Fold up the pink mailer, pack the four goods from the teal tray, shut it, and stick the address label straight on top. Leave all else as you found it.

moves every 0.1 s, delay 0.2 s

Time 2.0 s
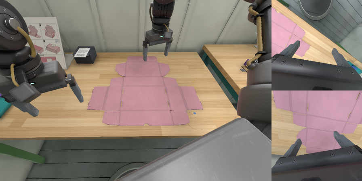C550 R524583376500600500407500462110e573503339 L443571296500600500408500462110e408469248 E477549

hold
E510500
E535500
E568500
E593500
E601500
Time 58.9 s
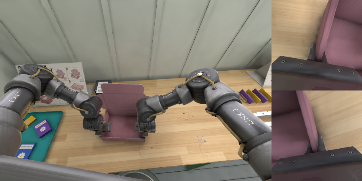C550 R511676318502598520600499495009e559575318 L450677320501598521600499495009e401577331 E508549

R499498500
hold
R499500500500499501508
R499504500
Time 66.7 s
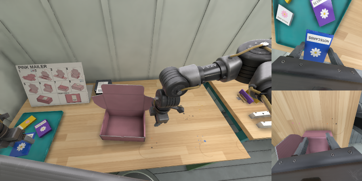C550 R523641320492599509512510401061e585549318 L362653297499600500597501523078e339553253 E508549

L566496525500477500500
L565497525500477500500e523513572
L565497525500477500500e531509575
L566497526500476500500e539507576
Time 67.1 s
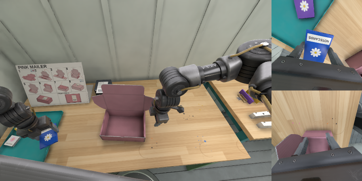C550 R523641320492599509512510401061e585549319 L390652307500600500585500553078e346559280 E508549

L566497524499477499500e548498574
L566498523500477499500e557491571
L565498520500477500500e560492563
L566499516500477500500e568490557
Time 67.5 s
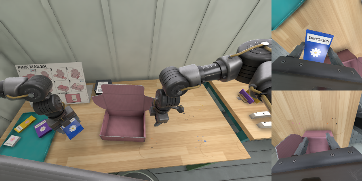C550 R523641320492599509512510401061e585549318 L414651316500600500566500575078e359559304 E508549

L569500513500477500500e570494550
R500500500 L569502509500477500500e572500541
L568504504500478499500e569506531
L563504501500480499500
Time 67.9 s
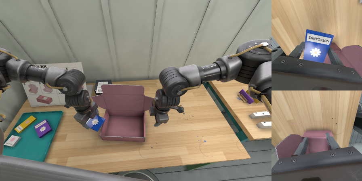C550 R523641320492599509512510401061e585550318 L445651323500600500534500594078e395557332 E508549

L550503499500484499500
L535503499500489500500e538501509
L518502500500494500500e521495505
hold
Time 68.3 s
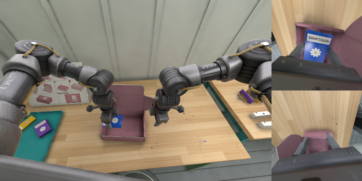C550 R523641320491599509512510401061e585549318 L466652324500600500511500599078e413558338 E508549

hold
hold
hold
L498513500
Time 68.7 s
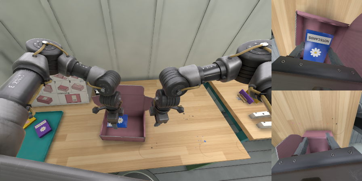C550 R523641320492599509512510401061e585550318 L471653324500600500505500600078e419558339 E508549

L496528500
L496540500
L498544500
L499540500501500500500
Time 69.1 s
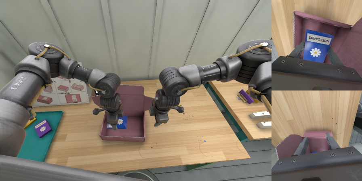C550 R523641320492599509512510401061e585550318 L470661324500600499506501600078e418566338 E508549

L500532499
L501521499
L501513499500500500511
L500506500
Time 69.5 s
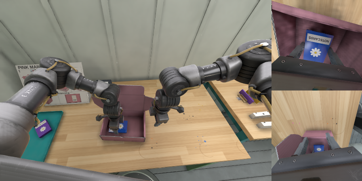C550 R523641320492599509512510401061e585550318 L470675324500600500506500600078e419575336 E508549

L500502500
hold
hold
hold
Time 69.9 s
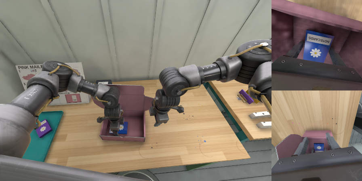C550 R523641320492599509512510401061e585550318 L470678324500600500506500600089e419578336 E508549

L500480500e499484504
L500459500e498466508
L499441501
L493438499500501500503
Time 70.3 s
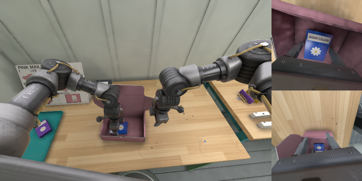C550 R523641320492599509512510401061e585550318 L470673324500600500506500600089e419576336 E508549

L472452500500505500500
L449473500500510500504
L433490500500514500500e432486477
L428498499500515500500
